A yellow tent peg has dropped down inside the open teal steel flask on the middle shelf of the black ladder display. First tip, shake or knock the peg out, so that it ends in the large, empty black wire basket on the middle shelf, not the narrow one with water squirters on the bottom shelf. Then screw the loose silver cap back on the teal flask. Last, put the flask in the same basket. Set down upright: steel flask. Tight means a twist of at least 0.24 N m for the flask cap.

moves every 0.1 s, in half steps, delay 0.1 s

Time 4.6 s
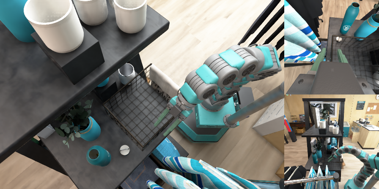C568 R521684285452575455431500573040e610642339

hold
hold
hold
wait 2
R497498503
hold
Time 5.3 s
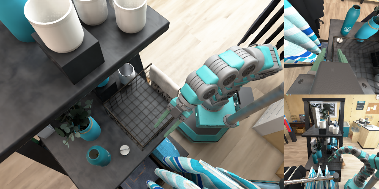C568 R522684284452574454431500572040e611642340

R500498503
hold
hold
R497506500
R494518500
R490530499
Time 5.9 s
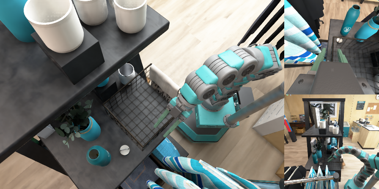C568 R521685284452574454431500572040e611642340

R487538499
R489542497
R489538497
R493526499
R499514499
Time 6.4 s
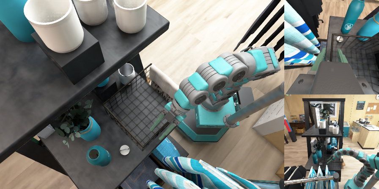C568 R518695283452574454431500572040e608645339

R500506500
hold
hold
R500498503500500500460
hold
hold
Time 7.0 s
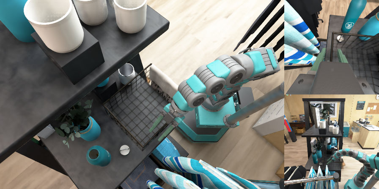C568 R517697283452574454431500572040e608645339

hold
hold
hold
hold
hold
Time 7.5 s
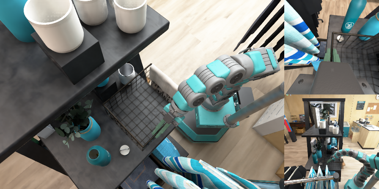C568 R517697283452574454431500572004e608645339

hold
R504498504
R507498507500498500500
R513498510500494500500
R517498514500494500500
R523498517500492500500
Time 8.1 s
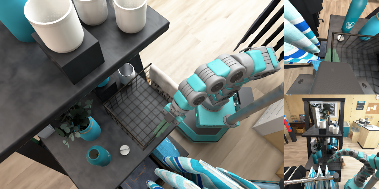C568 R519697284453574453429500571004e608645340

R525498520500490500500
R525498520500490500500
R524498518500492500500
R524498518501492499500
R523498520501492499500
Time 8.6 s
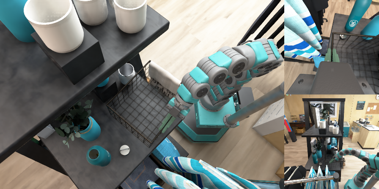C568 R525697288457574449424500564004e612644348

R523498520500492500500
R520498517500492500500
R513498513
R508498508501498499500
hold
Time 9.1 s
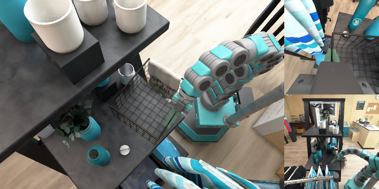C568 R530697292460574446419500559004e614644354

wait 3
R501498504500500500500
hold
R501498504
hold
hold
R500498503500500500520
hold
hold
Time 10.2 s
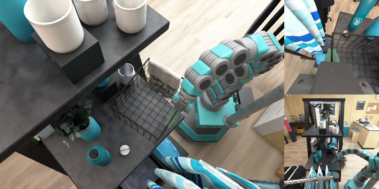C568 R531697293461574445418500558004e614644355

hold
hold
hold
R501500501
hold
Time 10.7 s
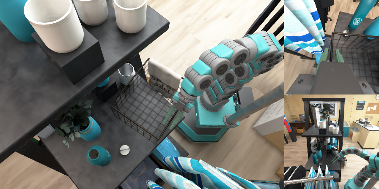C568 R531697293461574446419500558024e614643355

R500494500500502500540
R496486496499504501540
R486478492497506503540
R472470486493508504538
R453462479490512507500
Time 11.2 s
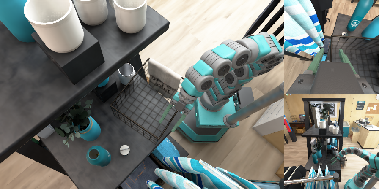C568 R529694291458573446421500561055e614643353

R434458473487518513500
R415460469484522516500
R400468465482524518500
R393474463480528520500
R390470463483530523500
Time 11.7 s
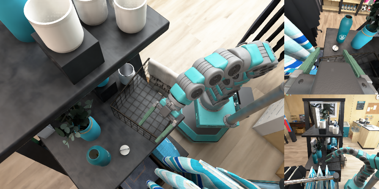C568 R507684282441561447433500575079e606644344

R394468462484534524500
R398472460484536524500
R411474462487536524500
R426476466489532523500
R446484475492524517500
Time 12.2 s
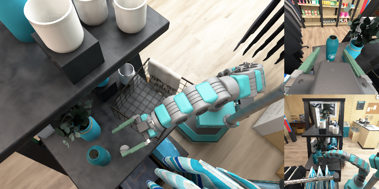C568 R479678271417542464460499592079e595653321

R465486484494516514500
R482492493496510510500
R494494497
hold
hold
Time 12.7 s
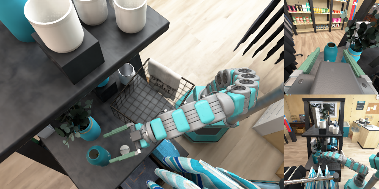C568 R472676267410534473471500596079e592661310

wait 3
R503496500
hold
R501496501
hold
hold
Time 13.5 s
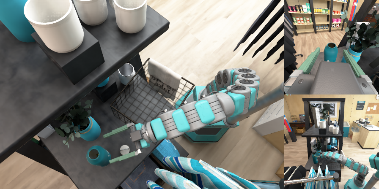C568 R473676267410534472470500596079e592661309

R494504500
R489512497
R477522494
R469530492
R459542490
R453550490
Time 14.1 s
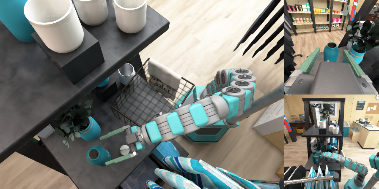C568 R468681265410534472470500596079e587664308

R453550490
R459540490
R469532492
R477524494
R486512497
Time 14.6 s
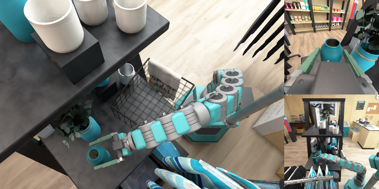C568 R456693262410534473471500596079e575672306

R493504499
R497500500
hold
hold
R503498503
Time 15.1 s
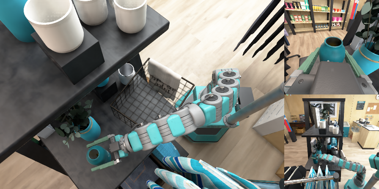C568 R453695261410534472470500596079e572674306

R503498503500500500476
hold
hold
hold
hold
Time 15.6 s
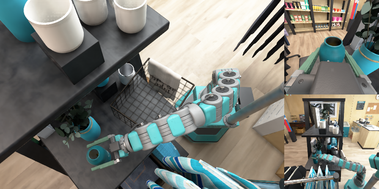C568 R453696261410534472470500596073e572674306

hold
R501496501
R503488500
R506478500
R513464501494500500500
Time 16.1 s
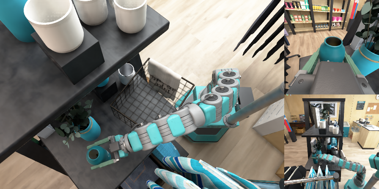C568 R453695261410534472471500596067e572674306

R520454506487502499500
R530448516476506499500
R537448525466508497500
R544450538453510493500
R549456550443512491500
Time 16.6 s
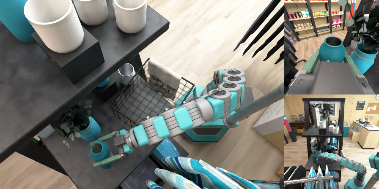C568 R459683264410530469473517595067e579667309

R554456557435512491500
R555458558431512490500
R551462559429512489500
R547462558429510489500
R544468555429508489500
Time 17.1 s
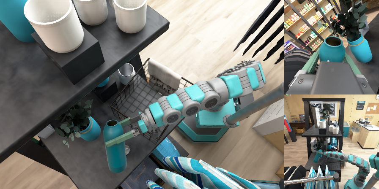C568 R473673278409517463485571569067e594654326

R542474554431506487500e514488602
R545470554431502487500e517498596
R545466554428500487500e513508600
R544468555426498486500e506518605
R540472557424496483500e506524599
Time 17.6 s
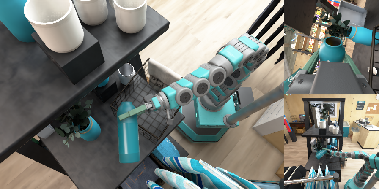C568 R485665293409501459497599509067e597652357

R538476558422492482500e507530592
R531480559422490479500e506534585
R523486559422490476500e504538578
R518492561424490475500e503542571
R511496562422488473500e503548568
